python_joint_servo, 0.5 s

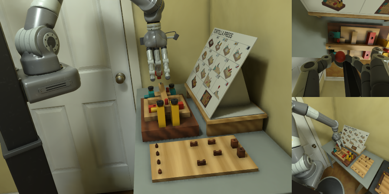R joints -34 33 -63 119 22 59 57, 491 -143 199, 0 -1 -100, -56 -83 1, 26, tips 0 -27 175, 30 103 174, 0 23 178, -30 95 176. Torso joints 860. Base. Camera -100 -926 461, 51 78 -36, 81 -58 -11
arm.servo_j([-0.593, 0.584, -1.096, 2.082, 0.391, 1.036, 0.998])
arm.gripper.move(0.026)
arm.move_thumb(0.000, -0.027, 0.175)
arm.move_index(0.030, 0.103, 0.174)
arm.move_middle(0.000, 0.023, 0.178)
arm.move_ring(-0.030, 0.095, 0.176)
torso.move(0.860)
base.move(0.000, 0.000, 0.000)

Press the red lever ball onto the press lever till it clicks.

arm.servo_j([-0.623, 0.645, -1.037, 2.048, 0.460, 1.021, 1.057])
arm.gripper.move(0.012)
arm.move_thumb(0.000, -0.016, 0.172)
arm.move_index(0.030, 0.108, 0.170)
arm.move_middle(0.000, 0.007, 0.172)
